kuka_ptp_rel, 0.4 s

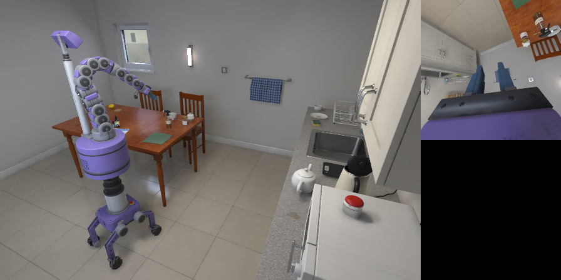R joints 8 -4 -2 34 12 4 -9, 481 -72 512, 68 -12 -72, 16 99 -1, 32. Torso joints 167. Base. Camera -724 -1621 1078, 70 56 -45, 62 -79 -2

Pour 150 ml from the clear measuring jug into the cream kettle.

PTP_REL {A1 0.10, A2 0.01, A3 0.06, A4 -0.01, A5 -0.06, A6 0.00, A7 -0.07}
SET_base({forward -1.0, left 112.7, turn_left 2.39})
